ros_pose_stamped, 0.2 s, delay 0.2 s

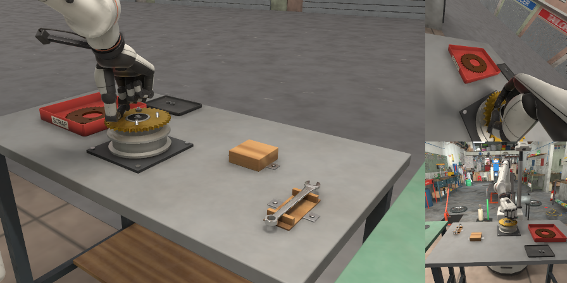R 530 36 80, -2 1 -100, 83 55 -1, 0, tips 25 51 154, 26 80 156, 9 62 97, -14 58 87, -31 57 78. Base. Camera 18 -751 409, 66 64 -39, 69 -73 -1
pose: {position: {x: 0.5300, y: 0.0361, z: 0.0797}, orientation: {x: -0.473, y: -0.881, z: -0.001, w: 0.011}}
gripper: {position: 0.0000}
thumb: {thumb_x: 0.0247, thumb_y: 0.0512, thumb_z: 0.1537}
index: {index_x: 0.0259, index_y: 0.0803, index_z: 0.1562}
middle: {middle_x: 0.0094, middle_y: 0.0622, middle_z: 0.0972}
ring: {ring_x: -0.0139, ring_y: 0.0576, ring_z: 0.0867}
little: {little_x: -0.0306, little_y: 0.0569, little_z: 0.0783}
base: {forward: 0.0000, left: 0.0000, turn_left: 0.000}

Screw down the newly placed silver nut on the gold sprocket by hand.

pose: {position: {x: 0.5285, y: 0.0352, z: 0.0792}, orientation: {x: -0.617, y: -0.787, z: 0.000, w: 0.002}}
gripper: {position: 0.0003}
thumb: {thumb_x: 0.0244, thumb_y: 0.0524, thumb_z: 0.1532}
index: {index_x: 0.0269, index_y: 0.0773, index_z: 0.1550}
middle: {middle_x: 0.0093, middle_y: 0.0622, middle_z: 0.0961}
ring: {ring_x: -0.0140, ring_y: 0.0586, ring_z: 0.0856}
little: {little_x: -0.0295, little_y: 0.0569, little_z: 0.0774}
base: {forward: 0.0001, left: -0.0002, turn_left: 0.000}
